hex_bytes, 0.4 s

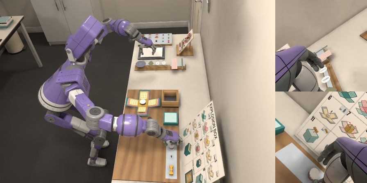R 73 1218 780, 0 100 0, 99 0 10, 44, tips 15 19 124, 24 77 126, 6 77 125, -10 40 65. L -32 1096 1478, 0 100 0, -100 0 2, 61, tips 14 -9 125, 24 -85 126, 6 -85 125, -10 -40 66. Base. Camera 1269, -7 71 70, 100 10 0

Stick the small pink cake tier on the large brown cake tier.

80280091B8008008008F48068228097FE7E77FF8007E77FD8007F37F68008008008008008005EB800800800800800800800800800800800800800800800
